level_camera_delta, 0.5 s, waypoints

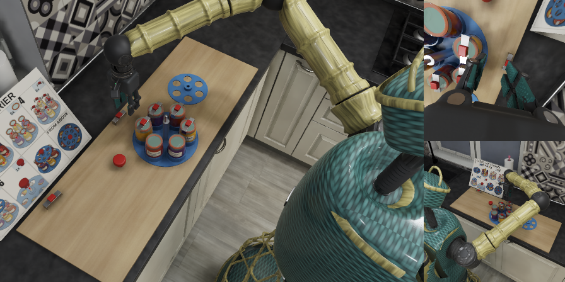R -171 979 769, 0 100 -1, -88 1 48, 42. Base. Camera 2036, 9 83 55, 99 -11 0

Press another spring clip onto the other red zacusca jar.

R462568530501502501500 B500500500
